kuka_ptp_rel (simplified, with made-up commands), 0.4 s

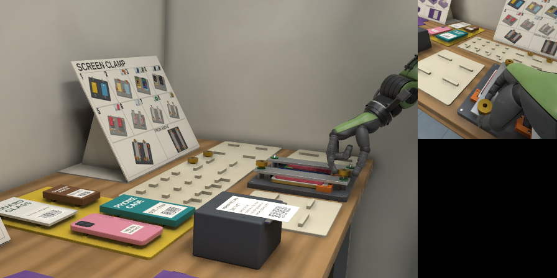R joints -52 15 106 -9 49, 176 -208 57, 19 36 -91, 90 -43 2, 17, tips 15 24 124, 15 70 125, 7 43 70, -10 41 63. Torso joints 903. Base. Camera 725 816 345, -22 -95 -20, -97 22 4

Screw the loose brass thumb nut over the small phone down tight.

PTP_REL {A1 0.29, A2 -0.20, A3 0.68, A4 -1.64, A5 -2.43}
GRIP(17.4)
SET_middle({middle_x 0.1, middle_y 0.0, middle_z 1.7})
